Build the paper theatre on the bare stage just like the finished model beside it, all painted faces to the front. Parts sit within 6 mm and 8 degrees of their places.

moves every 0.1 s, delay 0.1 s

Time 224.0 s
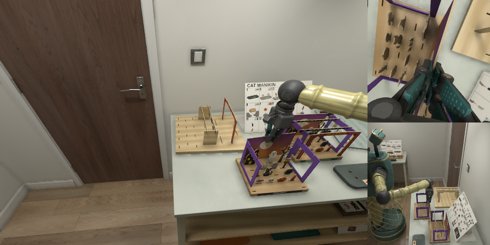C538 R599627379500600500492500600003e674557285

R499500500499499502500
R499499500499500504500
R500497500498500505500
R500496500498500504500
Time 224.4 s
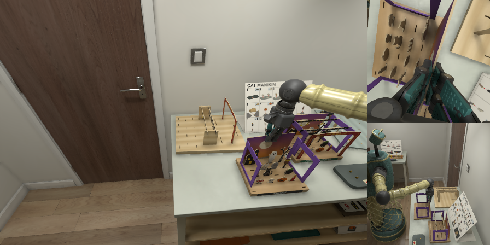C538 R599626379496600499491501600003e674558285

R499496501498500504500
R499496501498500504500
R499497500
R500498500500500501500
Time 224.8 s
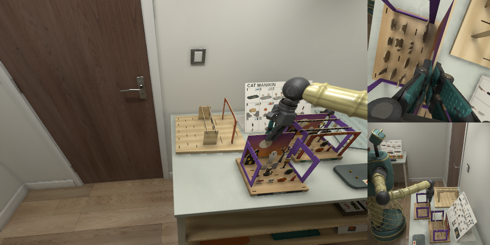C538 R599625379491600497491503600003e675559284

hold
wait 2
R499499500
R498499501
R498500501
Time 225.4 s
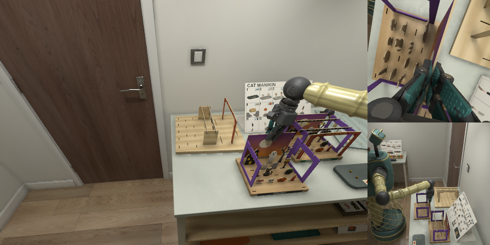C538 R599625379490599497491502600003e674559284

R499503500
R499504499
R499505499
R499505500
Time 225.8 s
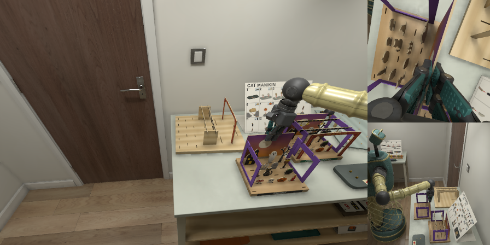C538 R599626380491600497491502600003e674559285

R499505500
R499504500
R499504499
R499503499
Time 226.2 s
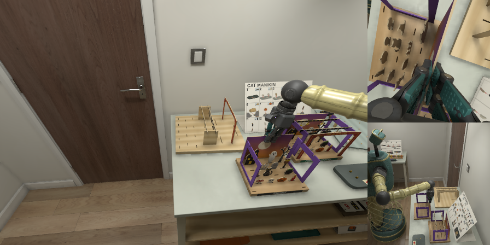C538 R599629380491600497491502600003e674559285

hold
R499499500
hold
hold
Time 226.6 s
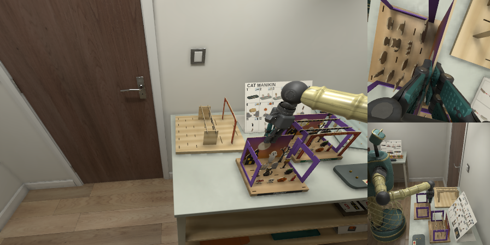C538 R599629380491600497491502600003e674559285

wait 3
R499499499500500500510
R500499499500500500507
hold
R499500500
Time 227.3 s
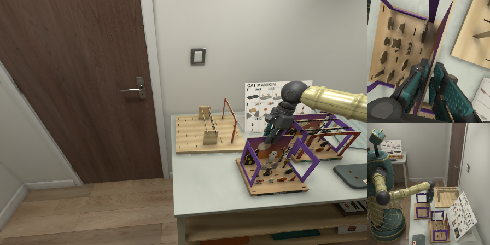C538 R599629379491600497491502600013e674559285

R499497500
R499489500
R499478500
R499466499500500499500
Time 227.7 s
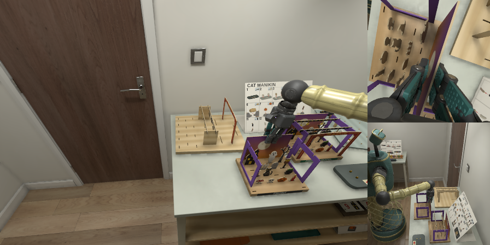C538 R599626380491600497491502600013e674558284

R498459503501501498500
R492461512501505497500
R485470523500513497500
R479482532500524497500e477467531
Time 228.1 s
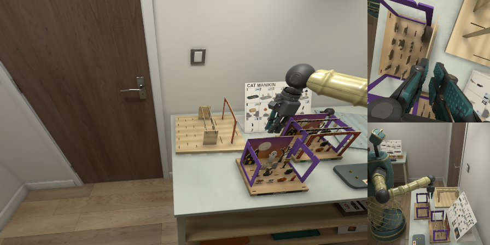C538 R597610383493600499497501600013e670549289

R476491537500532497500e473469535
R476494538500537497500e470469536
R476495538500538497511e467470536
R476495538500538497500e465472535
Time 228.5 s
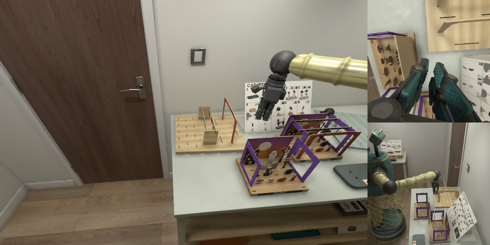C538 R588606399497600500544502590014e657535304

R476495539500538498500e463475534
R476494539501537499500e463479532
R476495538501538499500e463483531
R476496537501538500500e463486530
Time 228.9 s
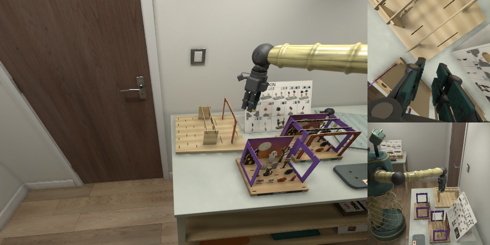C538 R578604415500600499585500553024e641526319

R476500537501535500500e462489529
R479511534501527500500e466497528
R483520528501518500500e473505525
R491524516501509500500
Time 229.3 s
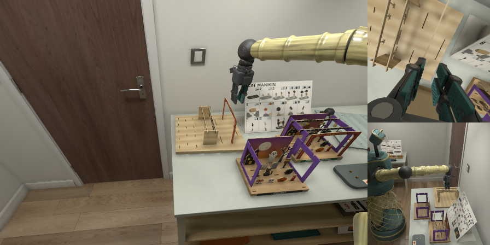C538 R568606431500600499600500510024e626524331

R497519505
R500510499
hold
hold
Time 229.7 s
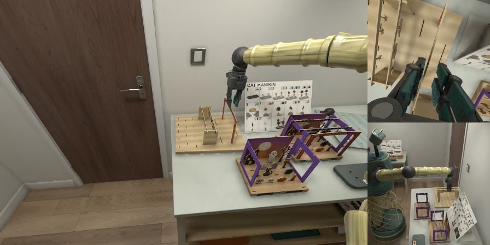C538 R567613433500600500600500505024e625525333

hold
hold
hold
hold
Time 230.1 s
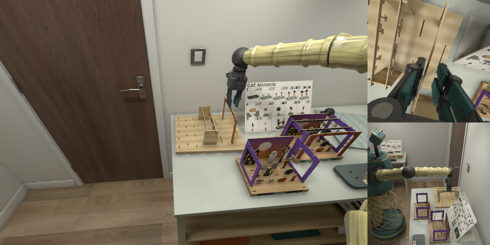C538 R567613433500600500600500506024e625525333

R500499499
hold
hold
hold
R500506501500501500500
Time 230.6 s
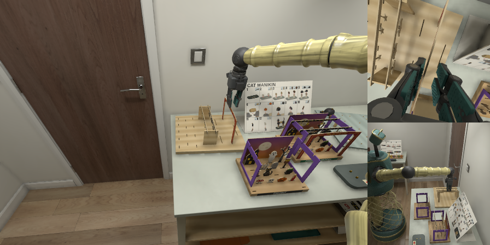C538 R567613433500600500600500506024e625525333

R500513501
R500520501
R500523500e500511506
R499519500e501510505
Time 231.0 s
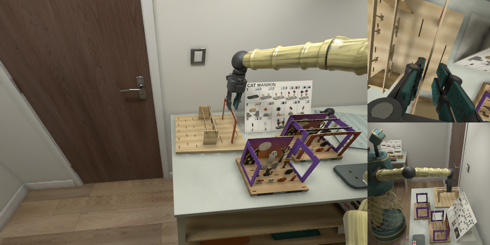C538 R567620434500600500600500505024e625528334

R500513499
R500505499500500500500
hold
R499499500
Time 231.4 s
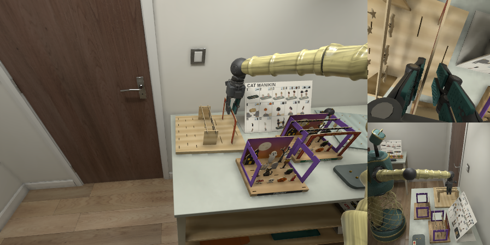C538 R567624433500600500600500505024e625530335

R499499500500500500476
hold
hold
hold
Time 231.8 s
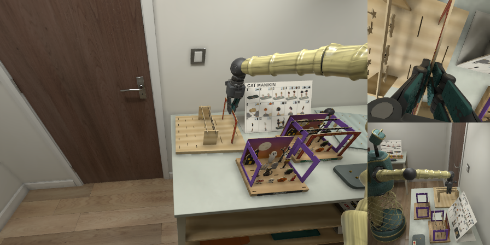C538 R567624433500600500600500505002e625530335

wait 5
R499500500
hold
hold
hold
R499492500
R499482499
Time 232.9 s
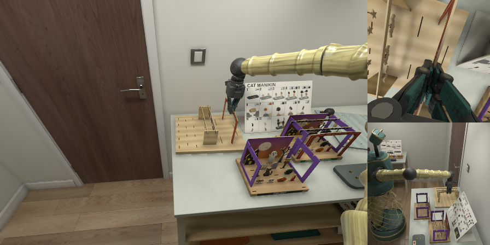C538 R567623433500600500600500505002e625529335

R500471498
R501462496e504487490
R502454492500499500500e506485487
R503449489e507482484
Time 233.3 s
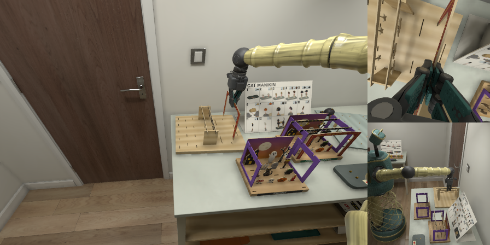C538 R568608432500600500600500505002e626524331

R503446488500498499500e506481483
R504446486500496499500e507482483
R507453479499492500500e513486479
R510461470499488500500e520490475
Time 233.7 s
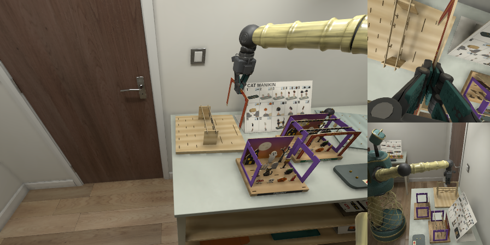C538 R570586425500600501599500512002e631516322

R515473460499482500500e529498470
R517483453499475500500e536505466
R519491449499472500500e539513465
R519494448499472499500e539517464
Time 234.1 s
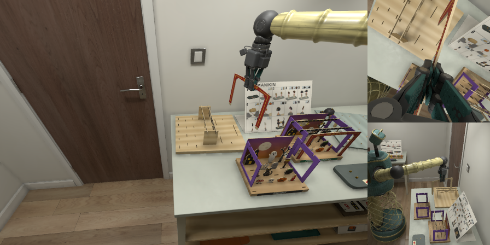C538 R577578407500600501590500543002e645518308

R519496447499471499500e538522464
R519496447498471500500e536525465
R519496447498471500500e534529466
R519496448499472500500e532532466
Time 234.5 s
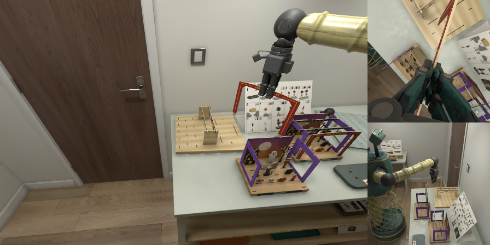C538 R585576385500600501564499577002e662529292

R519496448499472499500e530535467
R519496447498471499500e527538469
R519496447498471499500e524541470
R518497448498471500500e522549473
